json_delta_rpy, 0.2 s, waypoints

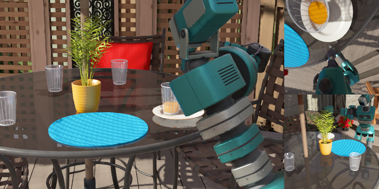R 326 -373 908, 0 1 -100, -69 -73 0, 40. Camera -484 1269 1370, 51 -82 -27, -85 -53 0

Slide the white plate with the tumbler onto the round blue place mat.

{"arm": {"position": {"x": -5.7, "y": -34.9, "z": -38.0}, "rotation": {"roll": -0.5, "pitch": 0.0, "yaw": -6.0}}}
